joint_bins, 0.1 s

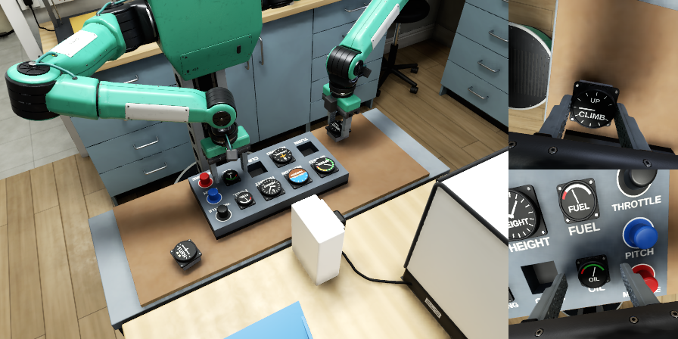R joints 102 36 -110 112 -86 74 -106, 519 -135 77, -1 0 -100, -1 -100 0, 70. L joints 111 46 -125 120 -86 66 -20, 492 219 61, -1 0 -100, 100 3 -1, 55. Torso joints 623. Base. Camera 1215 -342 810, -65 26 -71, 44 90 -7

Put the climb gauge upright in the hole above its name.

131 133 128 122 132 131 137 162 130 120 134 126 135 132 113 105 128 128 128 128
